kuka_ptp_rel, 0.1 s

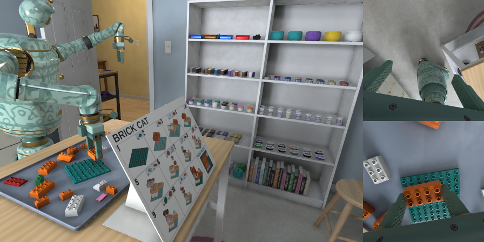R joints 81 85 -87 105 -123 89 -38, 408 -481 60, 1 -1 -100, 54 -84 1, 62. L joints 124 60 -91 95 158 -140 105, 479 352 323, -1 0 -100, 23 -97 0, 110. Torso joints 281. Base. Camera 568 -1284 462, 20 92 -34, 98 -20 2

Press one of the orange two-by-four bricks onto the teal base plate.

R: PTP_REL {A1 -0.85, A2 1.38, A3 -0.44, A4 0.69, A5 0.42, A6 -1.86, A7 0.77}
R: GRIP(52.5)
